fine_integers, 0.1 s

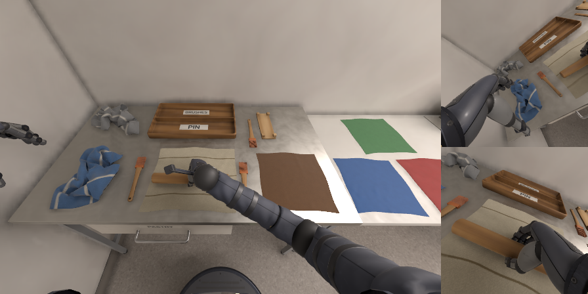R 483 118 889, 0 34 -94, 100 -2 0, 35, tips 15 20 124, 21 70 125, 3 69 125, -13 68 122, -28 87 110. L 362 453 1168, 0 0 -100, -100 0 0, 96, tips 15 12 123, 21 -106 124, 4 -106 125, -13 -107 122, -28 -104 102. Base. Head 0 49. Camera 129 0 1477, 66 0 -75, 0 -100 0
48309,11849,88871,-20483,-20146,-3601,3465,1507,2008,12430,2065,7023,12544,332,6923,12512,-1258,6843,12167,-2785,8715,10959,36200,45348,116815,22199,-22222,2,9600,1501,1198,12309,2112,-10566,12424,400,-10619,12530,-1256,-10691,12154,-2815,-10436,10223,0,0,0,3,8485

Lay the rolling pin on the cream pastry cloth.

48319,11770,88556,-20483,-20146,-3598,1976,1536,4916,11538,2039,5427,12136,397,5837,12125,-1241,6523,12098,-2783,8719,10958,36164,45347,116825,22207,-22229,21,9600,1501,1195,12310,2112,-10562,12425,400,-10616,12531,-1257,-10692,12153,-2816,-10435,10224,-5,0,2,-2,8484
